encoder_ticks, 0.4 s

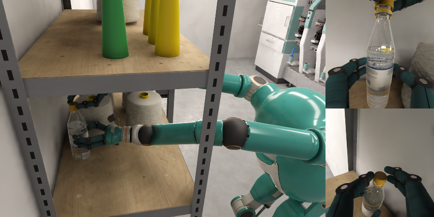R joints 126 36 -68 28 -59 34 -140, 862 -37 223, 76 61 -23, 65 -70 28, 24, tips 0 -21 146, 12 18 147, -12 23 148. L joints 132 23 -124 49 10 -35 -137, 863 -34 100, 98 -21 0, -21 -98 2, 51, tips 0 34 145, 12 -34 146, -12 -34 147. Torso joints 375. Camera 745 740 615, -19 -85 -48, -98 20 3
3481,2459,1272,2371,1372,2431,455,24,0,-21,146,12,18,147,-12,23,148,3552,2305,635,2607,2160,1654,490,51,0,34,145,12,-34,146,-12,-34,147,375

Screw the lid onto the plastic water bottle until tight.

3527,2508,1086,2516,1239,2311,773,6,0,-13,141,12,14,144,-12,15,144,3551,2306,635,2608,2159,1654,491,37,0,17,141,12,-21,144,-12,-21,144,375
